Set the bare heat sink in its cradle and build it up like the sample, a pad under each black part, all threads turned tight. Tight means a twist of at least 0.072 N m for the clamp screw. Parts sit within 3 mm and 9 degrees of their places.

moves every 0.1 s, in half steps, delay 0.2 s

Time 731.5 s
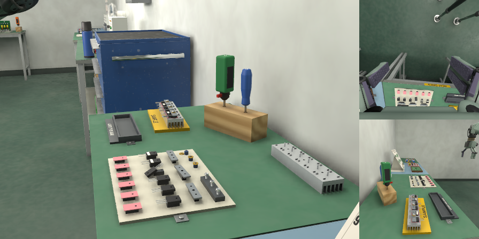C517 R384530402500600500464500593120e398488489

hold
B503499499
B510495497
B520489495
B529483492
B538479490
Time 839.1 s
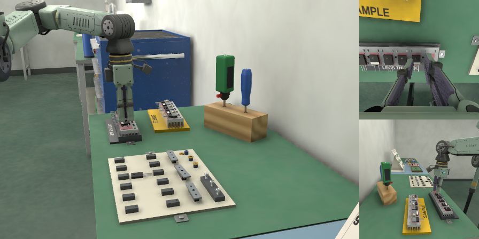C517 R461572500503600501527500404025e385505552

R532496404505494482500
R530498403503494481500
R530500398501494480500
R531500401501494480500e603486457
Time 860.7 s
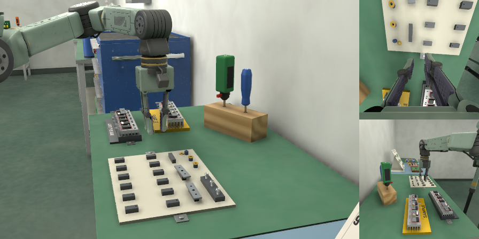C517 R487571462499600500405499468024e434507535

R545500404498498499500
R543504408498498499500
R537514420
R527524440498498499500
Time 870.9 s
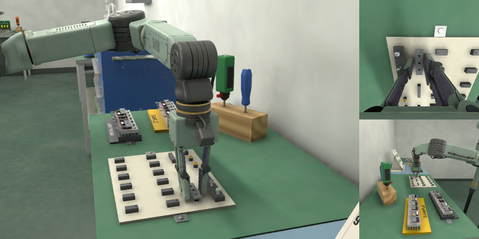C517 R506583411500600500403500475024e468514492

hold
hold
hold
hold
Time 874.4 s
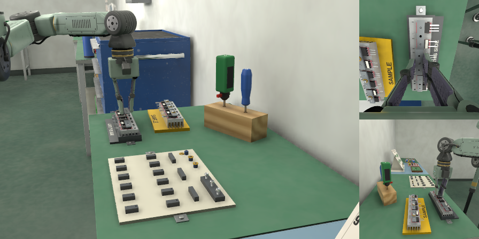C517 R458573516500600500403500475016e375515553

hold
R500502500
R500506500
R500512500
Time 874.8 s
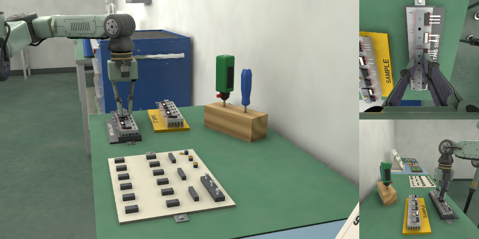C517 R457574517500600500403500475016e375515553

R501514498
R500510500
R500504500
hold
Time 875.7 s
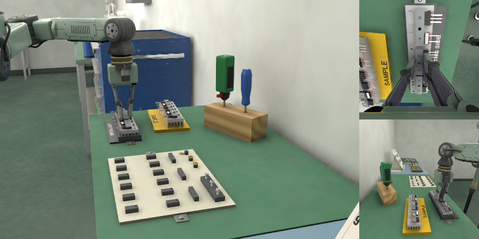C517 R457576517500600500403500475020e375516554

hold
hold
R505482491
R515466481
R534468457
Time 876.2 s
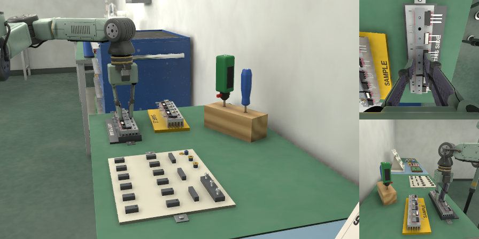C517 R458575517500600500403500475021e375516553

R553482433
R563492418
R565498412
R564500416
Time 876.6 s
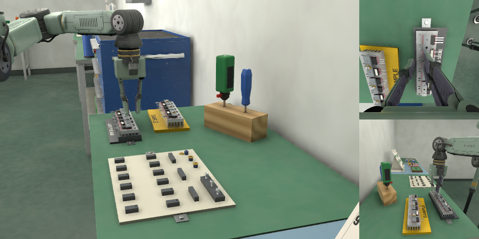C517 R468570504500600500403500475021e392511553

R564500416
R565500414
R567500413e603502457
R565500417
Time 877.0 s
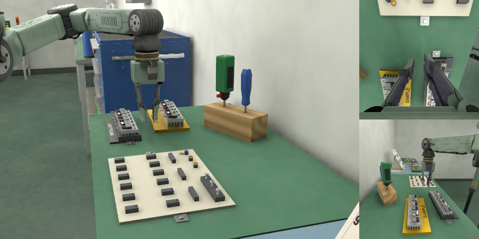C517 R482570486499600500403499475021e416509546

R564500416
R565502414
R563504418
R555514429
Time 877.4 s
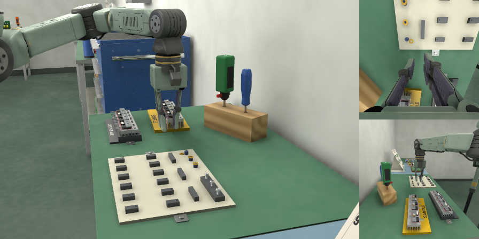C517 R496571467499600500403499475021e436509534

R541526447
R525536470
R510538489
R501524498
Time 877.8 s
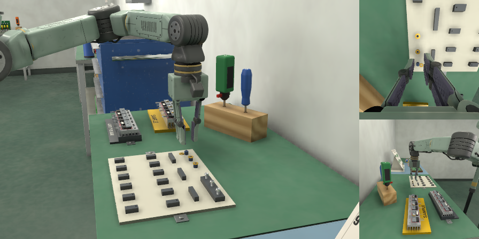C517 R506576455499600500403499475021e448511525

R500508500
hold
hold
R500506500
R500512500
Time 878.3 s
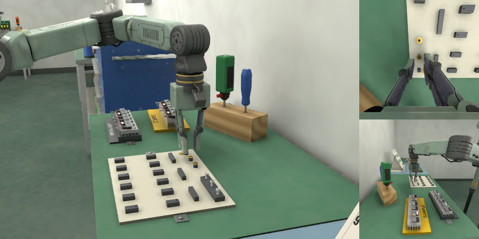C517 R506579455500600500403500475021e448513525

R500516500
R500518500
R500518500
R500514500
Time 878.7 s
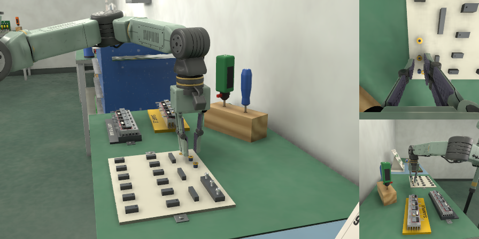C517 R506581455500600500403500475021e449515525

hold
R500502500
R500500500498500499490
hold
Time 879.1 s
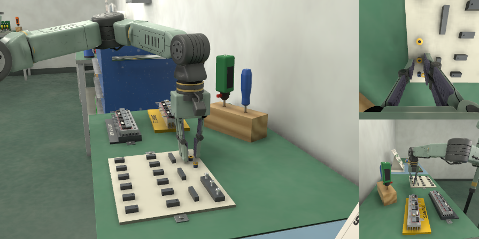C517 R506584455500600500403500475021e449515525

R499500502500500500500
hold
R500500500
hold
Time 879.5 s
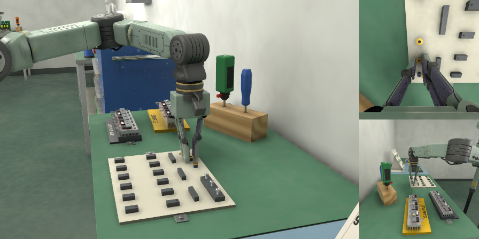C517 R506584455500600500403500475013e448516525

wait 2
R500480500
R497458505
R486442522
R472440542
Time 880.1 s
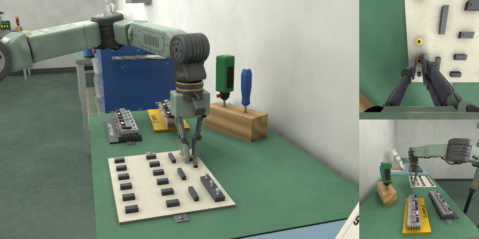C517 R506581455500600500403500475013e448513525

R458458564
R449482577
R443496588
R444500586
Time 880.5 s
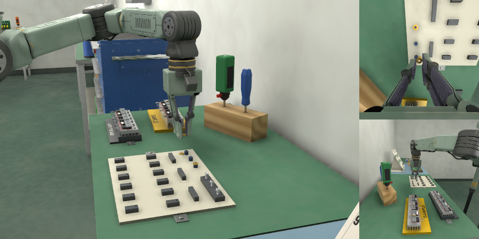C517 R499571466501600500403500475013e436509535

R444502586
R444500586
R445500584e413512538
R446500583
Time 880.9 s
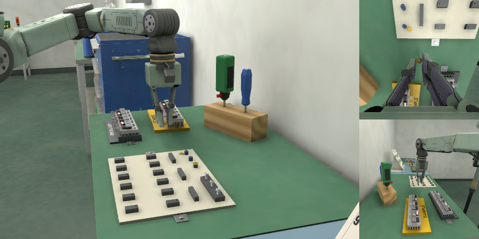C517 R486570484501600499403500475013e416509546

R446502587
R443500588
R445500584
R444500586
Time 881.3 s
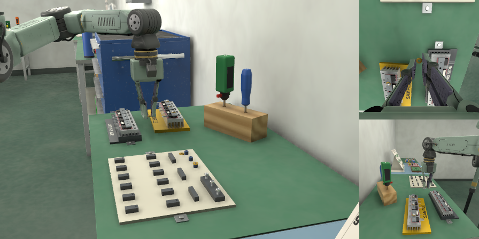C517 R475570502501600499403500475013e396512552

R444500586
R444500586
R449502582
R453506573
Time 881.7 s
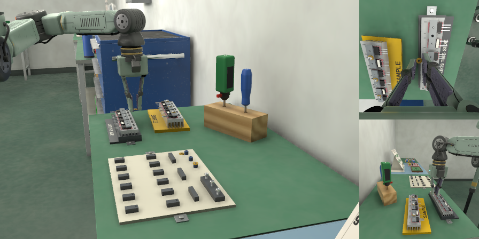C517 R462570521500600499403500475013e375514553

R465514554
R478518534
R493512514
R498504504
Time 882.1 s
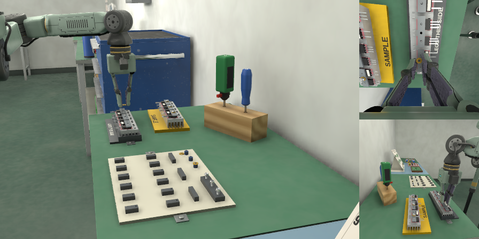C517 R453572534500600499403500475013e364517552

hold
hold
R500502500
R500506500
R500510500
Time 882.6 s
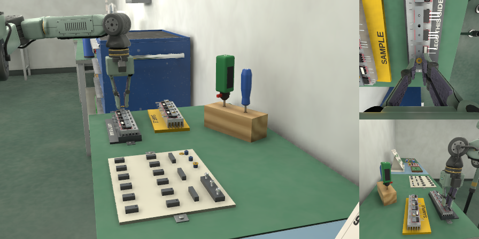C517 R453573535500600500403500475013e364517552

R500514500
hold
hold
hold
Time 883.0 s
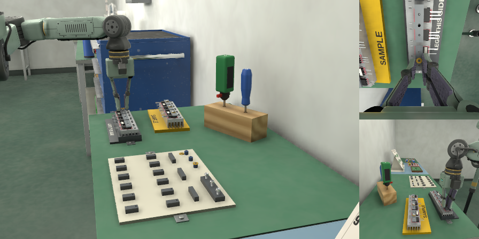C517 R453576535500600500403500475013e364518552

R500500500500500500506
hold
hold
hold
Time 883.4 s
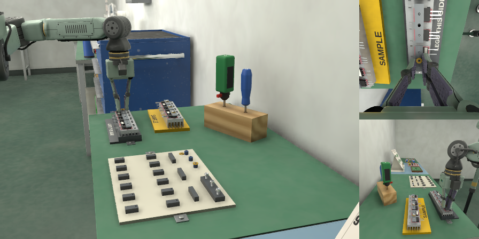C517 R453576535500600500403500475017e364518552

hold
hold
R505484489
R516468474
R532470447
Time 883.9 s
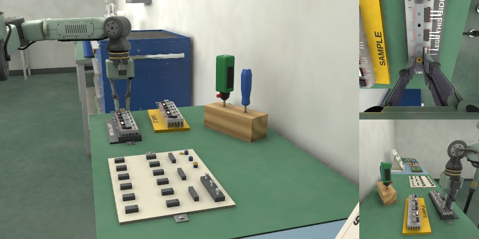C517 R453575534500600500403500475019e364517552

R546486425
R557496408
R558498404
R555500407
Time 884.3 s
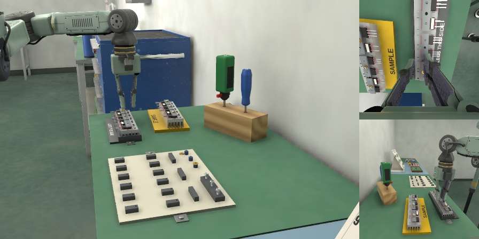C517 R462570520500600500403500475019e379513553

R556500405
R558500406
R558500406
R558500406501500498500e604498468
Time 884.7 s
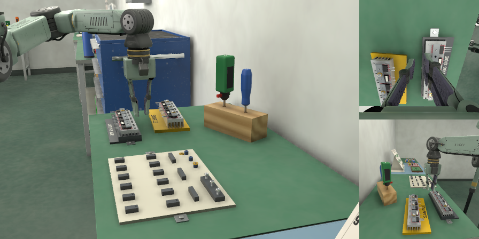C517 R475570500500600500403500475019e401510551

R558500406
R558500404
R558500406
R558500406
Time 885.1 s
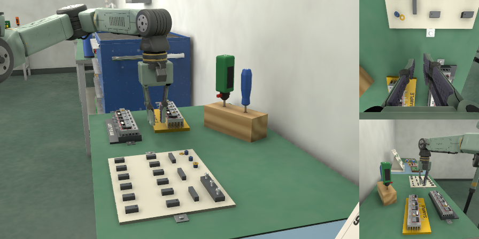C517 R487570480500600501403500475019e423509543

R557500408
R557500408
R555504407
R547514421
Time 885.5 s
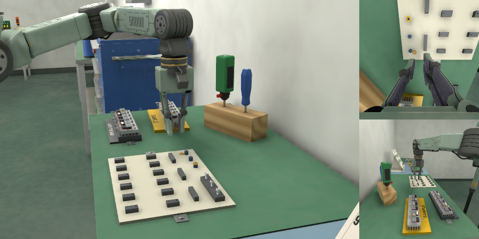C517 R500570459500600501403500475019e443508529

R537526441
R523536465
R510538485
R501526498
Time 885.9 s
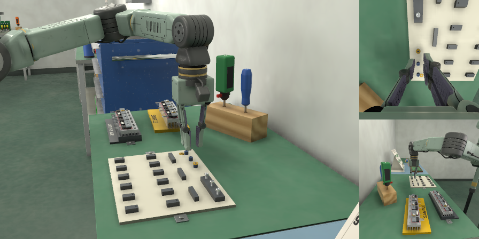C517 R508575446500600501403500475019e454511517

R500508500
hold
hold
R499506502
R499512502
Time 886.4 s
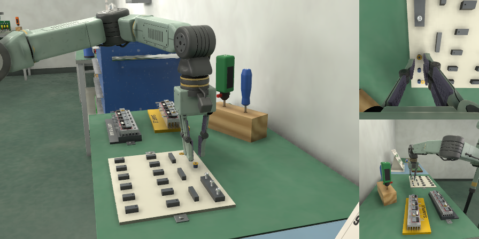C517 R508579445500600500403500475019e454513517

R500516500
R500518500
R500516500
R500514500
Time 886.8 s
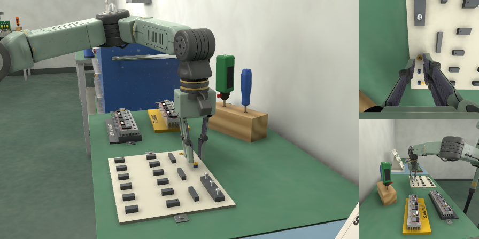C517 R508581446500600501403501475019e454514518

hold
hold
R500500500500500500492
hold
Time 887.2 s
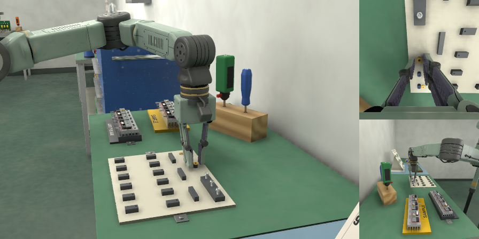C517 R508584446500600500403500475019e454515518

hold
hold
hold
hold
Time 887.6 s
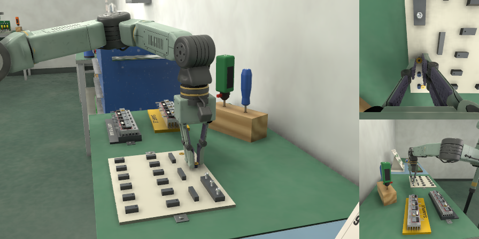C517 R508584446500600500403500475013e454515518

R500478500
R497456505
R483440525
R467442546
R454458568
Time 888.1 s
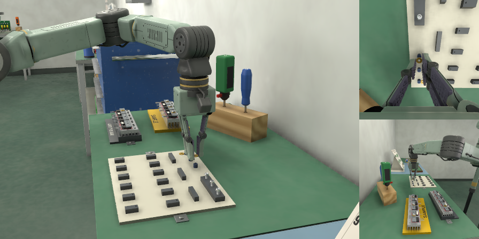C517 R507576448500600500403501475013e452511519

R444484582
R441498589
R440500590
R440500586
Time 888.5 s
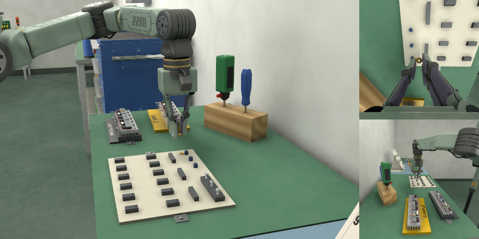C517 R496570464501600500403501475013e437508533

R439500588e410512557
R442500587
R442502587
R439502588
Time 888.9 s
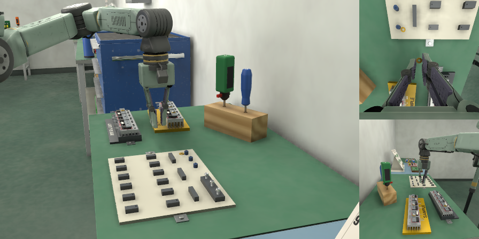C517 R483570483501600500403501475013e417509546

R439500588
R442500587
R441500589
R444502583
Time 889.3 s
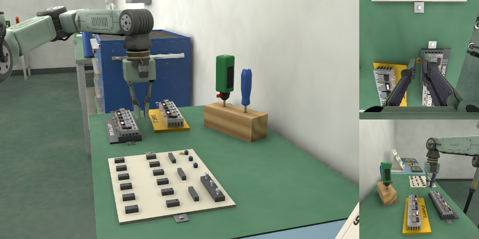C517 R469570501501600500403501475013e394511552

R448506574
R464512553
R478516534
R490512515
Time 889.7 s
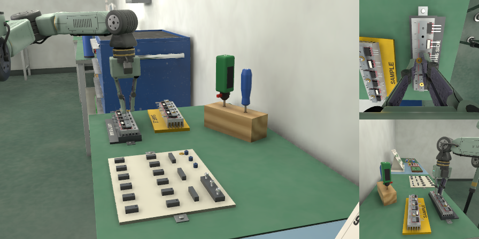C517 R458572517501600500403501475013e375514553

R497506505
hold
hold
R501502498
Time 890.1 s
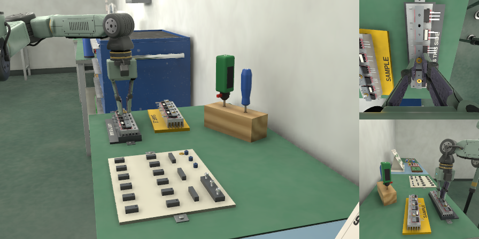C517 R457573519500600500403500475013e373515553

R501506498
R500510500
R500514500
hold
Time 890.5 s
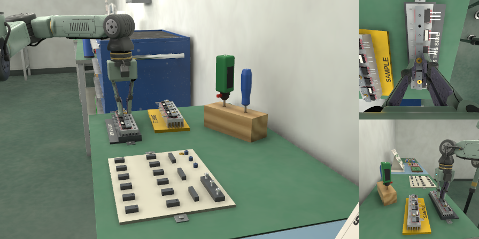C517 R457574519500600500403500475013e374516553

hold
hold
R500500500500500500506
hold
hold
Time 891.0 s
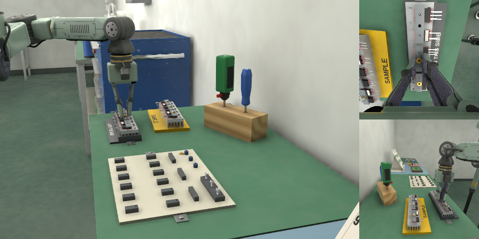C517 R457576519500600500403500475013e374516553

hold
hold
hold
R505482494500492500540
R514468482500480500540
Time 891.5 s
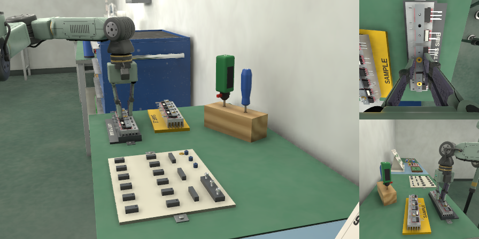C517 R457576519500600500403500475019e374516553

R529472465500460500540
R541486451500442500540
R547494443500432500538
R548498442498428499500
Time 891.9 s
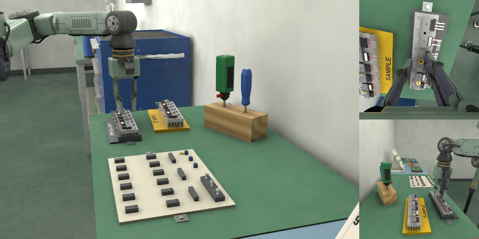C517 R461571514500600500411500455037e382511553

R548500442498428499500
R548500442498426499500
R548500442499428497500
R548500442501428498500
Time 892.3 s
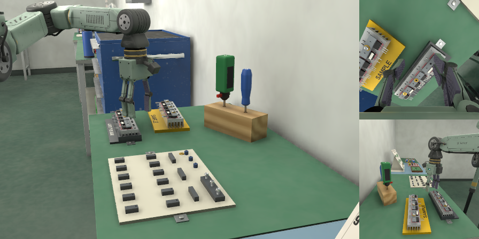C517 R472570501500600500446500416070e399505550

R548500442500428500500
R549500440498428499500
R549500440498428499500e566486469
R548500442498428499500e566488464
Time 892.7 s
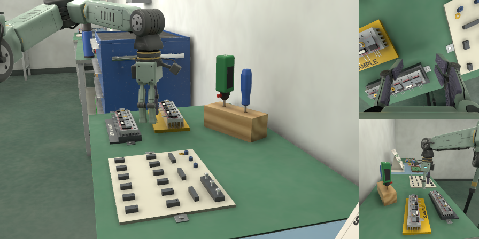C517 R483570489500600500496500400070e414499544

R548500442498428499500e565492461
R547498443498430499500e561514469
R548500442498428499500e564516463
R548502442500428500500e560502457
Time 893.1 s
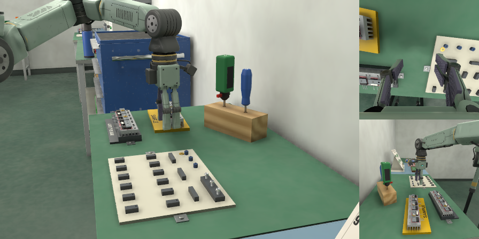C517 R493570476500600500547500412070e429499536

R548502442501428498500e557492451
R547506443499432497500e551492450
R541520451498442499500e544502458
R529536465498456499500
